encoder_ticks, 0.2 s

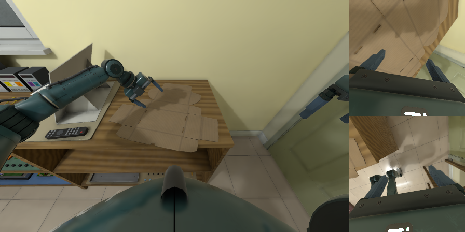R joints 8 104 1 106 108 -93 22, 359 -461 1011, 4 3 -100, -12 -99 -4, 110. L joints 74 39 -69 85 91 -65 65, 579 110 919, 26 -54 -80, 33 -73 60, 110. Torso joints 331. Base. Head 0 45. Camera 110 0 1261, 71 0 -71, 0 -100 0
2143,3235,2062,3250,3273,993,2301,110,2891,2493,1259,3018,3080,1308,2791,110,331,0,0,2048,2048,2561

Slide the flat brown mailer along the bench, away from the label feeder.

2190,3175,2001,3250,3231,1024,2397,110,2892,2492,1259,3017,3080,1307,2792,110,330,0,0,2048,2048,2561
